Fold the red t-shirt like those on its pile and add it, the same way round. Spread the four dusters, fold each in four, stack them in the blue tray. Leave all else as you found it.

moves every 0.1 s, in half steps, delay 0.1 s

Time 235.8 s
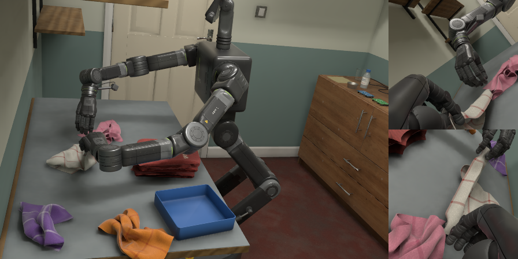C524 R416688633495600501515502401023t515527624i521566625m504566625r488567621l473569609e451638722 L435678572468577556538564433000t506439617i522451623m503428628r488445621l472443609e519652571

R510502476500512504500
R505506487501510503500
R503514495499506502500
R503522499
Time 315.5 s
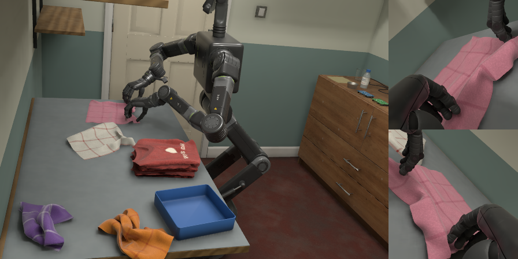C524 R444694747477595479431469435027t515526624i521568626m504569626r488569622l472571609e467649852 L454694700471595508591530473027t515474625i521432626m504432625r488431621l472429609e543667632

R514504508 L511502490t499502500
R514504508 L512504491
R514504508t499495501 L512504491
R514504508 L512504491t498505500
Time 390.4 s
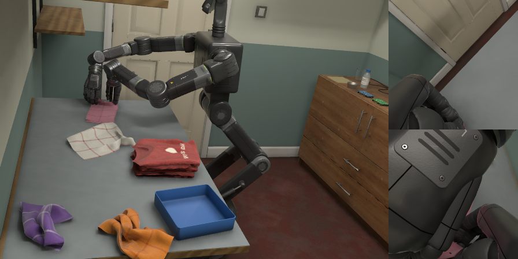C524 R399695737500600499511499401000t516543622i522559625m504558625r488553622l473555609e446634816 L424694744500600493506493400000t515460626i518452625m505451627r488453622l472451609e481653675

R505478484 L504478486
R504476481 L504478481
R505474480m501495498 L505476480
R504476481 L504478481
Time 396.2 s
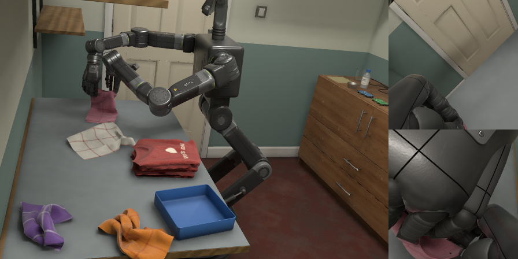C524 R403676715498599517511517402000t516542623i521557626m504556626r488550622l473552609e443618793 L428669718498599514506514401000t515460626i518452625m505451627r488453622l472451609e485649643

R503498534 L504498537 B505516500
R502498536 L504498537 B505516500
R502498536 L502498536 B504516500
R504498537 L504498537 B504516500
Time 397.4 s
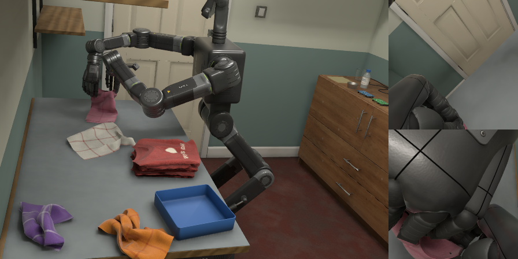C524 R403676715498599517511517402000t516542623i521557626m504556626r488550622l473552609e446618791 L428669718498599514506514401000t515460626i518452625m505451627r488453622l472451609e478649635

R504498525 L504498525 B503511500
R503498523 L504496521 B503510500
R503498518 L502496520 B502509500
R501498517 L501498517 B502508500
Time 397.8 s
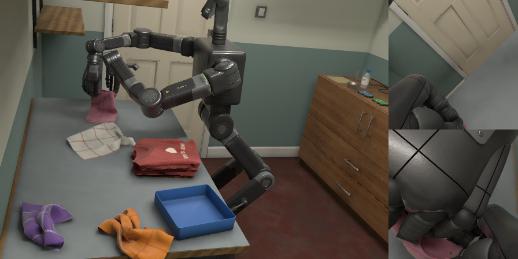C524 R403676715498599517511517402000t516542623i521557626m504556626r488550622l473552609e447618790 L428669718498599514506514401000t515460626i518452625m505451627r488453622l472451609e477648633

R502498515 L504498514 B502506500
R503498511 L503498511 B502505500
R502498508 L503498511 B501505500
R501496505
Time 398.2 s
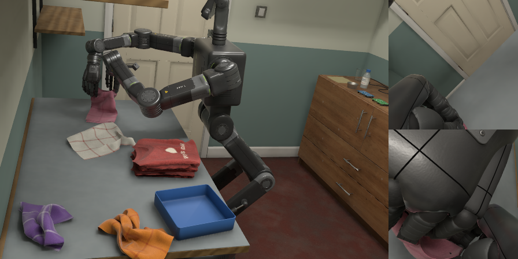C524 R403676716498599517511517402000t516542623i521557626m504556626r488550622l473552609e448619790 L428669718498599514506514401000t515460626i518452625m505451627r488453622l472451609e477648633

R503496502 L504496500 B501502500
hold
L502498501
hold
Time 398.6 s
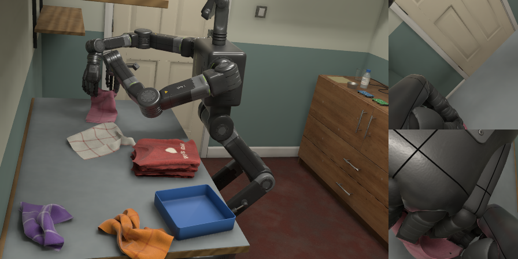C524 R403676715498599517511517402000t516542623i521557626m504556626r488550622l473552609e448619789 L428669718498599514506514401000t515460626i518452625m505451627r488453622l472451609e476648632

L503498499
hold
hold
hold
R503500495502500501500 L502502492504500500500
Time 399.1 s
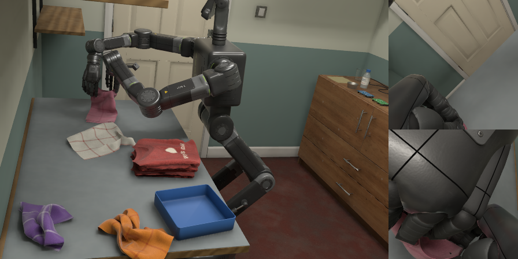C524 R403676715498599517511517402000t516542623i521557626m504556626r488550622l473552609e448619789 L428669718498599514506514401000t515460626i518452625m505451627r488453622l472451609e476648633

R504502489506500501500 L505506484506500501500
R505504484509500501500 L506510478508500502500
R504504481509500501500 L506510478511500502500
R505506480509500501500 L505514475512500500500
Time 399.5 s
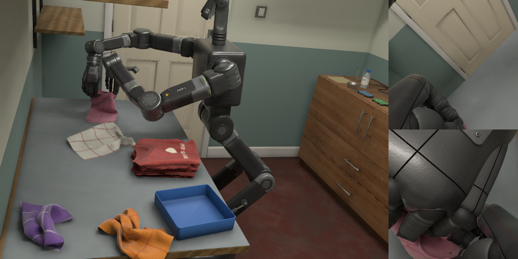C524 R403677713498598521511521403000t516542623i521557626m504556626r488550622l473552609e446618786 L428671715497598519506519402000t515460626i518452625m505451627r488453622l472451609e479652629

R505506480510500503500 L506514474513500501500
R505508480511500502500 L507516472513500501500
R504508477511500502500 L507516472513500501500
R505510475511500502500 L506516471513500501500
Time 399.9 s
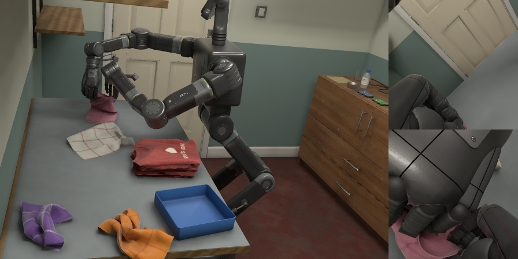C524 R404679709497596528511529405000t516542623i521557626m504556626r488550622l473552609e445618780 L429674710497596528506528404000t515460626i518452625m505451627r488453622l472451609e484658624

R505510475511500502500 L504518470513500501500
R504510477511500502500 L506520471513500501500
R505510475511500502500 L506520471512500503500
R507510476511500502500 L506518471512500503500
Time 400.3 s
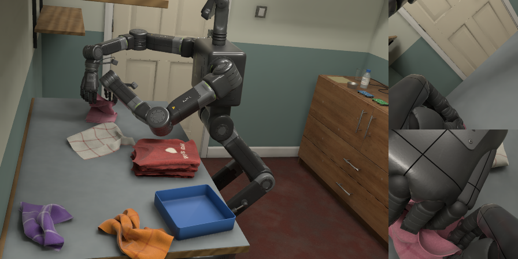C524 R404682705496593535511536407000t516542623i521557626m504556626r488550622l473552609e443618773 L430679705496593537506537407000t515460626i518452625m505451627r488453622l472451609e490663620

R504510477510500503500 L505518473512500503500
R504510477508500502500 L506520474513500501500
R505512480508500502500 L505518475512500503500
R506512482509500501500 L504518477511500502500
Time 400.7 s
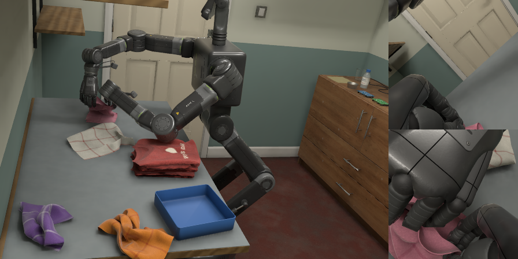C524 R404684701495591541510541409000t516542623i521557626m504556626r488550622l473552609e442618768 L430682700495589544505545411000t515460626i518452625m505451627r488453622l472451609e494667618

R505510484507500500500 L505516480509500501500
R504508486506500501500 L503514483509500501500
R503506488e499496478 L504510486507500500500
R502504492502500501500 L502506492504500500500
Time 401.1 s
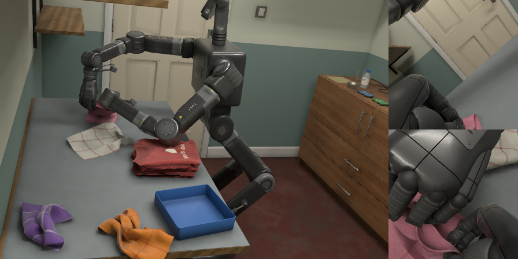C524 R405687698495589545510546412000t516542623i521557626m504556626r488550622l473552609e442619762 L430685696494586550505551414000t515460626i518452625m505451627r488453622l472451609e498670616

R502500497
R503498499
L503498499
hold
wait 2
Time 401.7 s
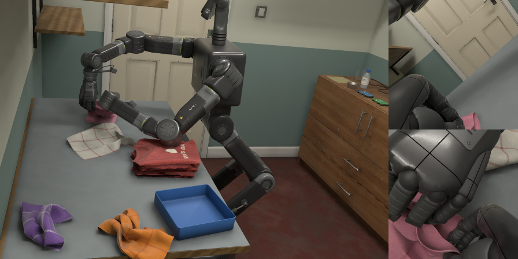C524 R405687697495589546510546412000t516542623i521557626m504556626r488550622l473552609e442618760 L431686696494586551505552415000t515460626i518452625m505451627r488453622l472451609e499671616

L502498497
hold
hold
L504498498
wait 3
Le495488488
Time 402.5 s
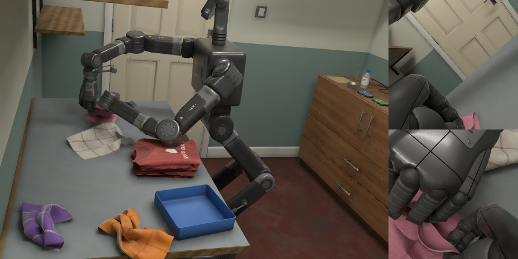C524 R405687697495589545510546412000t516542623i521557626m504556626r488550622l473552609e442618761 L431686695494586551505552414000t515460626i518452625m505451627r488453622l472451609e499671616

Le488468470
Le482452457
Le481444458
L502496501e480444463
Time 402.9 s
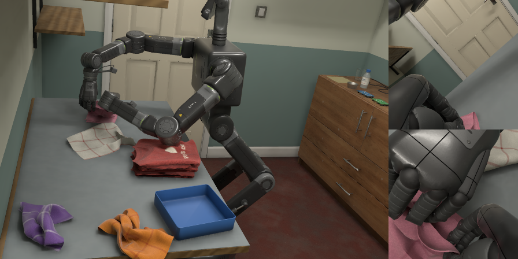C524 R405687697494589546510546412000t516542623i521557626m504556626r488550622l473552609e442618761 L431686695494586551505551414000t515460626i518452625m505451627r488453622l472451609e497663609

Le479442469
Le480444474
Le480444479
Le480444483
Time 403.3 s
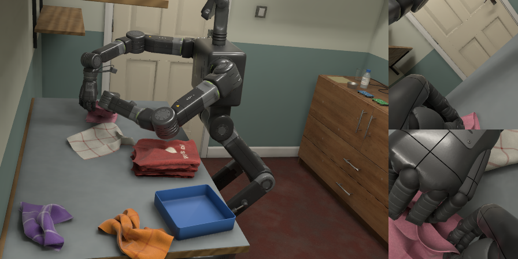C524 R405687697494589546510546412000t516542623i521557626m504556626r488550622l473552609e442618761 L431686695494586551505552414000t515460626i518452625m505451627r488453622l472451609e493651603

Le479444488
Le479446492
Le481448496
Le485456498
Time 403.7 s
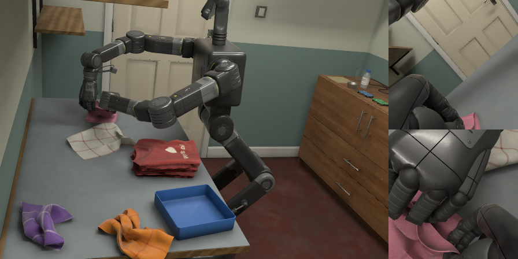C524 R405687697494589546510546412000t516542623i521557626m504556626r488550622l473552609e442618761 L431686695494586551505552415000t515460626i518452625m505451627r488453622l472451609e490643601

hold
hold
L502498501
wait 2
R500492507 L502490508497500501500
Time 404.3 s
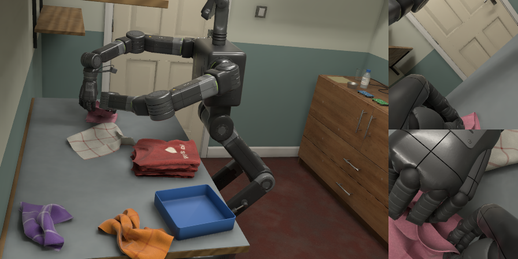C524 R405687697495589546510546412000t516542623i521557626m504556626r488550622l473552609e442618761 L431686695494586551505552415000t515460626i518452625m505451627r488453622l472451609e488637601

R501488514497500501500 L501482517493500500500
R499484521494500499500 L499476525489500498500e482476515
R500482523491500499500 L498474531489500498500e480480518
R499480525491500499500 L498474534488500500500e478478522
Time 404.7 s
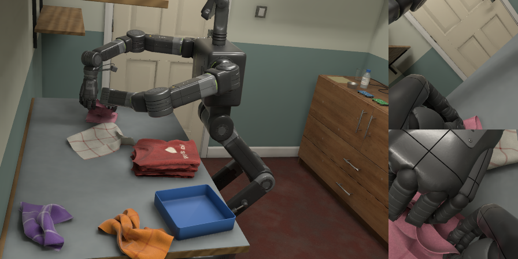C524 R405685700495590543510544411000t516542623i521557626m504556626r488550622l473552609e442617766 L430683698494588547505547412000t515460626i518452625m505451627r488453622l472451609e485633603

R498482527491500499500 L497472536487500499500e475468527
R498482527491500499500 L496474537485500498500e472460532
R498484527491500499500 L497478540485500498500e471456537
R497486528491500499500 L498482543484500500500e471454541
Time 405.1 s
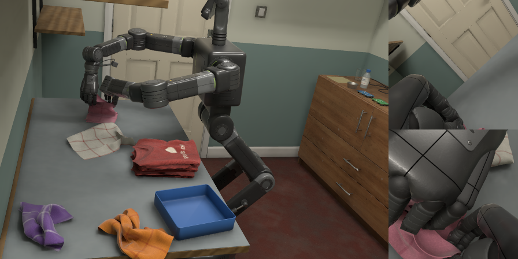C524 R404682704495592538510538408000t516542623i521557626m504556626r488550622l473552609e443616771 L430679705495592540506540408000t515460626i518452625m505451627r488453622l472451609e481628607

R497486528489500498500 L495482544484500500500e469452549
R500488528489500498500 L495486544484500500500e472456551
R499488525489500498500 L496486542485500498500e478464550
R498490522491500499500 L497488540487500499500e480478549
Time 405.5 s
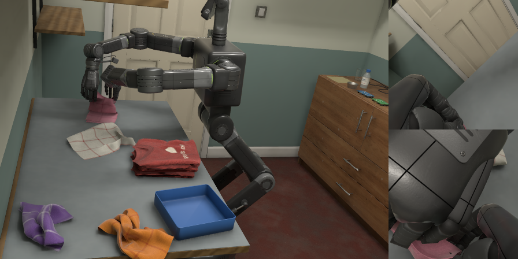C524 R403680710496595530511531405000t516542623i521557626m504556626r488550622l473552609e445617781 L428676714496596528506528404000t515460626i518452625m505451627r488453622l472451609e474616619

R499494521492500498500 L497492536487500499500e480486549
R499494518492500498500 L498494534488500500500e485484545
R501494514494500499500 L498494527491500499500e488482540
R502494508 L500494516
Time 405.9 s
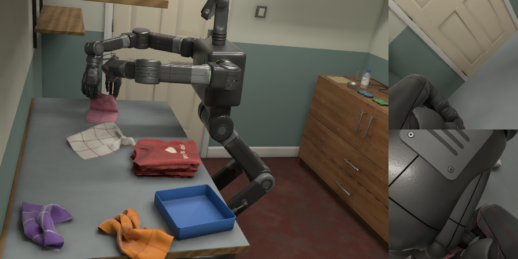C524 R403679715497597525511525404000t516542623i521557626m504556626r488550622l473552609e446618786 L427675721497598519506519402000t515460626i518452625m505451627r488453622l472451609e471613628

L504498505497500501500
hold
L502498497500500500500
hold
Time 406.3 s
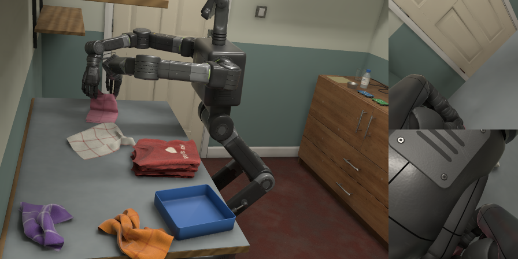C524 R403678715497597524511524404000t516542623i521557626m504556626r488550622l473552609e447618786 L427675723497599517506517402000t515460626i518452625m505451627r488453622l472451609e471612629

hold
R501500494 L504498493
R503500488502500501500 L505500484
R504502481504500500500 L505504475
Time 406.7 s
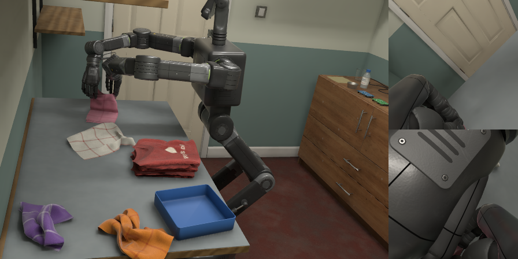C524 R403679715497597524511524404000t516542623i521557626m504556626r488550622l473552609e446618785 L428675722497598517506517402000t515460626i518452625m505451627r488453622l472451609e471612628

R505502480506500501500 L506504474
R503504479506500501500 L506506474
R503506479508500502500 L506506474
R504506477509500501500 L507508472501500498500
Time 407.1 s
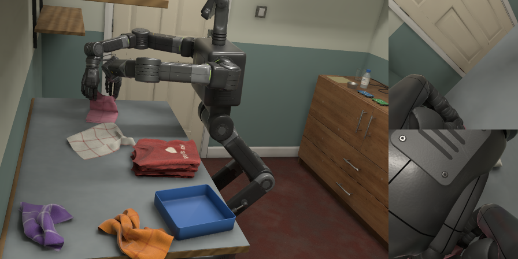C524 R403680711496596528511528405000t516542623i521557626m504556626r488550622l473552609e445618780 L428676717497598517506517402000t515460626i518452625m505451627r488453622l472451609e472613623

R504506477509500501500 L507508469
R505508475508500502500 L506510466
R505510475508500502500 L506510466502500501500
R505510475509500501500 L508512467504500500500e512512472
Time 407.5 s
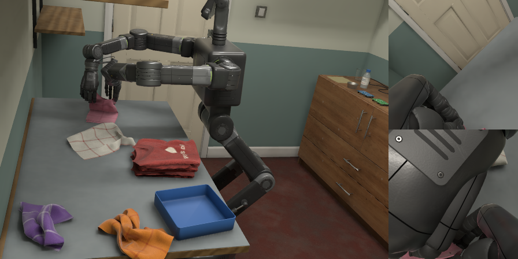C524 R403682707496594534511534406000t516542623i521557626m504556626r488550622l473552609e443618774 L429678711498598518506518402000t515460626i518452625m505451627r488453622l472451609e474616618

R504510477509500501500 L506514466
R504510477511500502500 L506516466503500499500
R504512477510500503500 L507516469502500501500
R507512476508498502500 L507516469503500502500
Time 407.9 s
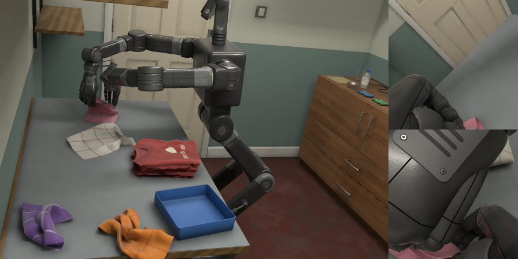C524 R404684702495592540510540409000t516542623i521557626m504556626r488550622l473552609e442618767 L430682704498598520506520402000t515460626i518452625m505451627r488453622l472451609e477619612

R505512480509500501500 L507516469504500500500
R505512480509500501500e499498462 L506516471504500500500
R505512480508500502500 L505516473
R504510481508500502500 L505516473502500501500
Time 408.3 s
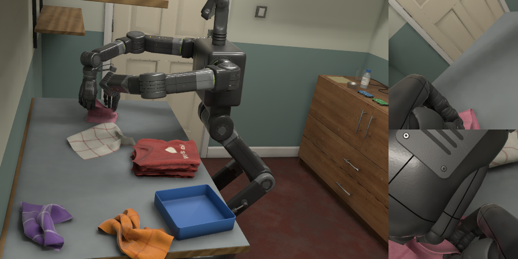C524 R404687698495589545510546412000t516542623i521557626m504556626r488550622l473552609e442618760 L430685698497597523506523403000t515460626i518452625m505451627r488453622l472451609e480623608

R505510484506500501500 L505516475502500501500
R505510484506500501500 L505514480
R504508486506500501500 L504512481
R503508488 L504512481
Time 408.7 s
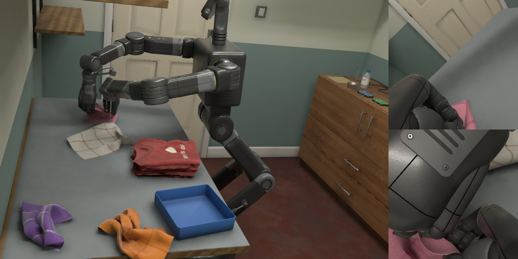C524 R405690695494587550510550414000t516542623i521557626m504556626r488550622l473552609e442619754 L431689693497597524506524403000t515460626i518452625m505451627r488453622l472451609e482626605

R503506490504500500500 L504510486
L502506492
hold
hold
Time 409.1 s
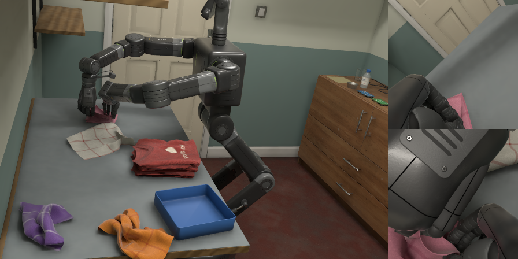C524 R405691693494585552510552415000t516542623i521557626m504556626r488550622l473552609e442620752 L431691691497597524506524403000t515460626i518452625m505451627r488453622l472451609e483628604

hold
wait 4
R501498498 L504498498
R502500497 L506500494
R504500493 L506500490e504498493
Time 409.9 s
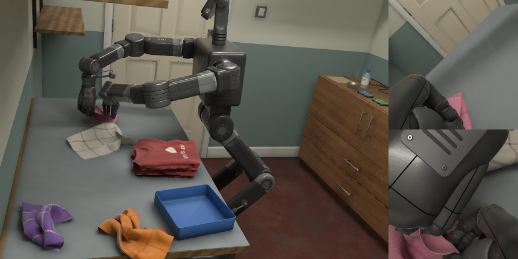C524 R405691693494585552510552415000t516542623i521557626m504556626r488550622l473552609e442620752 L431691691497597524506524403000t515460626i518452625m505451627r488453622l472451609e483628603

R502500492 L510500487e505498491
R502498492499500502500 L510500487e505500491
R501498494 L508502486e509502489
R503498495 L507502488e508504491
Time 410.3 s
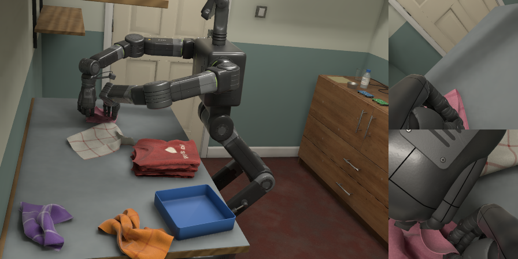C524 R405691691494585552510552415000t516542623i521557626m504555625r488550622l473552609e442620750 L433691688497597524506524403000t515460626i518452625m505451627r488453622l472451609e485627601

R503500495 L508500491e507502492
L506500494e505502496
R500498500 Le500500500
hold
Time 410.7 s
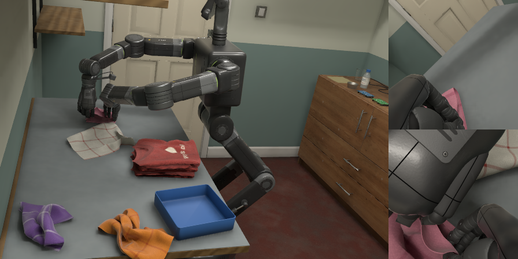C524 R405692690494585552510552415000t516542623i521557626m504555625r488550622l473552609e442620749 L433692686497597524506524403000t515460626i518452625m505450627r487452622l472451609e486628600

hold
hold
R501496503496500500500t501513495i499489496m500496498r500502500l499502500 L503498502t502476491i502511495m499506496r500499500l500498500
R501496503493500500500t500500499i499499499m500504499r499509501l498509501 L503498502496500500500t501491496i503500499m499496498r500492500l499493501
R501496503489500498500t499486502i500510500m500513500r500517501l499516501 L503496502494500499500t500510499i502485501m499486499r499483500l499482501
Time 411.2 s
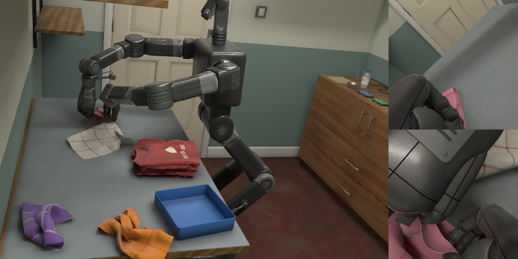C524 R405691690494586550510551414000t516542623i521557626m504556625r488551622l472553609e442621750 L433692686497597524506524403000t515460626i520452625m504450627r487452622l472450609e486627600

R501496503489498498500t499480502i500514500m500513500r500520500l501518500 L502496504494500499500t501515499i501480501m500483499r500481500l500483500
R502494504488500497500t499480502i500514500m500512501r500513499 L502496504493500500500t501519499m500485499
R503494502487500499500t500490500i500507500m500506500l501507499 L503498502491500499500t500511500i500491500m500492500r501492499l501494499
R504496500485500498500i500502500 L502496501491500499500t500504500l501495499
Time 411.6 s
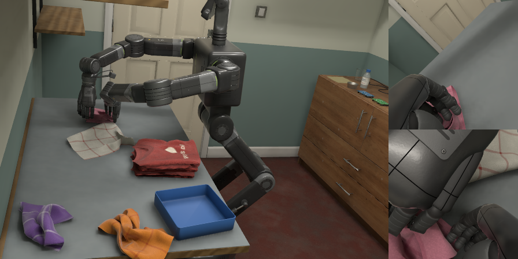C524 R405691690495590543510544411033t515523625i521571625m504570626r487571622l472572609e442621754 L434692686497598519506519402027t515474624i522432626m504432625r487432622l472433610e485625601

R504498500485500498500 L502496501491498499500
R503498499485500498500 L502496501491500499500
R503496499485500498500 L502496501491500499500l500499500
R504498500483500497500 L503498499491500499500
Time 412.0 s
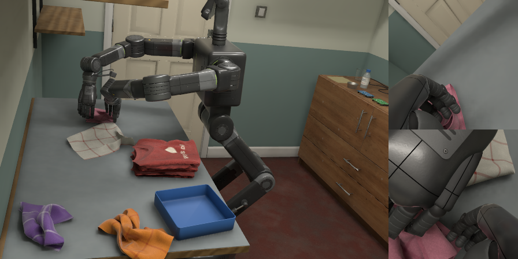C524 R406691689496595532511532406035t515522624i521572626m504572625r487571621l472574609e442624761 L434692686498599512506512401030t515476625i521431625m504430625r488430621l473428609e483621603

R504496500483500497500e502508524 L504496498491500499500
R504498498482500499500 L502494497491500499500
R505496496482500499500 L502496497492500498500
R505498496482500499500 L503496495492500498500
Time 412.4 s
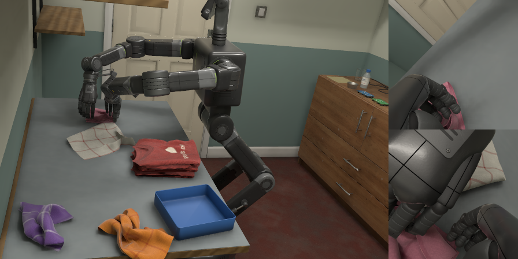C524 R406691688497598520511521403035t515522624i521572626m504572625r487571621l472574609e443626766 L434691685499600506507506400030t515476625i521431625m504430625r488430621l473428609e482617604

R506498494481500496500 L504496493491500499500
R505498491483500497500 L505496491493500500500
R506496490482500499500 L504498489493500500500
R505496487482500499500 L505498484494500499500e499484502
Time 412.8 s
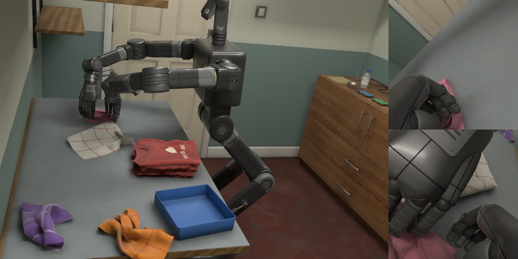C524 R407691686499600508512508401035t515522624i521572626m504572625r487571621l472574609e443629770 L434691683499600500507501400030t515476625i521431625m504430625r488430621l473428609e481615605

R505498484483500497500 L506496482492500498500
R506498482485500498500 L506496482494500499500
R505496484485500498500 L506496482493500500500
R505496484487500499500 L505496480493500500500
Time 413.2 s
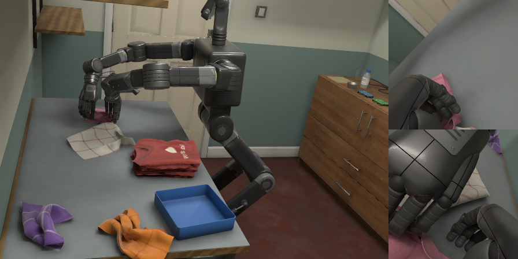C524 R408691682500600497512497401035t515522624i521572626m504572625r487571621l472574609e444633771 L435691679500600496507496400030t515476625i521431625m504430625r488430621l473428609e482611604

R506494482487500499500 L506494482494500499500
R505490480489500498500 L506490482496500500500
R505488480491500499500e500500493 L508484482496500500500
R504484481491500499500 L508480482496500500500
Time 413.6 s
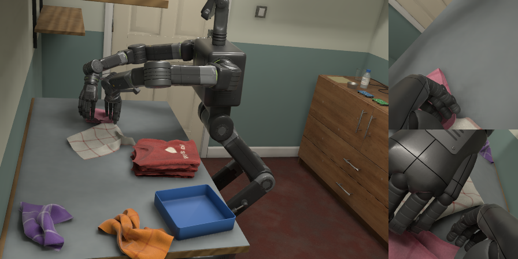C524 R408690679501599490512490401035t515522624i521572626m504572625r487571621l472574609e445635771 L436690676500600492507492401030t515476625i521431625m504430625r488430621l473428609e483610604

R503484483493500500500 L507480483
R504488489496500500500 L505488491498500499500
R503494495
hold
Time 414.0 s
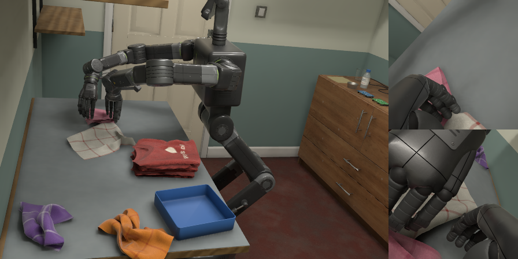C524 R408687676501599485512485402035t515522624i521572626m504572625r487571621l472574609e445635770 L437687673501600490507490401030t515476625i521431625m504430625r488430621l473428609e484607602

hold
hold
R502486501502502501500m500501500r500501500l500501500 L502484485503498502500t500502500i500498500m500498500r500498500l500498500
R502472501503504499500 L502468469506494501500
R503464499504506500500 L502460457509490501500i500498500
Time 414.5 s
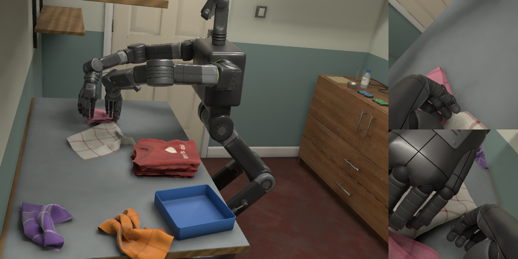C524 R408686676501599486511486402035t515522624i521572626m504572625r487572621l472574609e444634770 L437685671501600492508492401032t515476625i521430625m504429625r488429621l473427609e485607601

R504464498504506500500 L501460452511490502500e538492460
R504466498504506500500 L499466443511488502500
R508470498505508499500 L497472438510486503500
R515474495505508499500 L491478432508484502500
